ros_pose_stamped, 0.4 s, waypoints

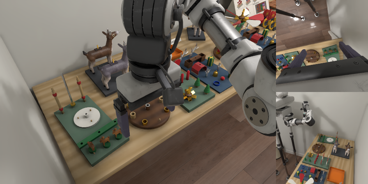R 388 216 347, 0 1 -100, 0 100 1, 110. Base. Camera 161 384 679, 62 -39 -67, -57 -82 -4
pose: {position: {x: 0.3876, y: 0.2158, z: 0.3468}, orientation: {x: 0.000, y: 1.000, z: 0.003, w: 0.000}}
gripper: {position: 0.1100}
base: {forward: 0.0000, left: 0.0000, turn_left: 0.000}

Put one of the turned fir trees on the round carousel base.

pose: {position: {x: 0.3935, y: 0.1955, z: 0.3468}, orientation: {x: 0.000, y: 1.000, z: 0.000, w: 0.000}}
base: {forward: -0.0001, left: 0.0000, turn_left: 0.000}
